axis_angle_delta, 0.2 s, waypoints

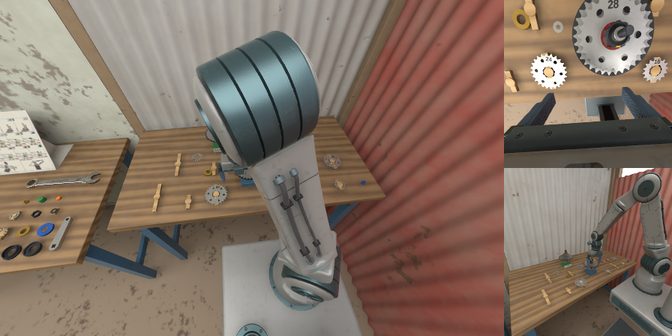R 403 142 152, 2 0 -100, 1 -100 0, 110. Base. Head -7 52. Camera -2 141 730, 61 -7 -79, -12 -99 0

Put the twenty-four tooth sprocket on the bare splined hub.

position: -1.4 4.4 -3.3; rotation: -0.30 0.90 0.30 0.2
base: 0.0 0.0 0.0
